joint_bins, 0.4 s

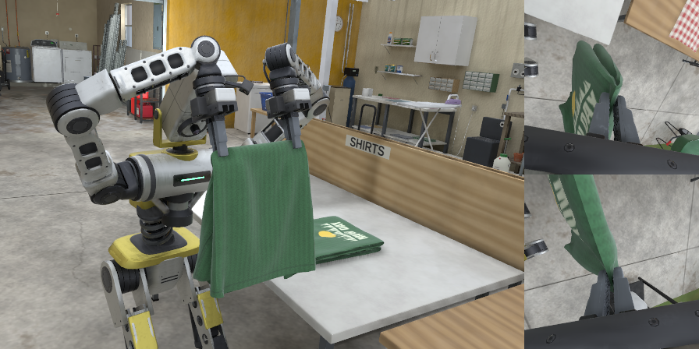R joints 143 29 -90 89 -63 105 -24, 386 -107 1248, 37 0 -93, 93 -3 37, 7. L joints 146 29 -95 89 -59 102 150, 388 106 1248, 37 0 -93, 93 -3 37, 8. Torso joints 346. Base. Camera 1146 -647 1465, -73 63 -27, 64 77 8

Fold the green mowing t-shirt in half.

128 128 129 127 128 128 126 11 128 128 128 129 128 128 129 14 128 139 130 169
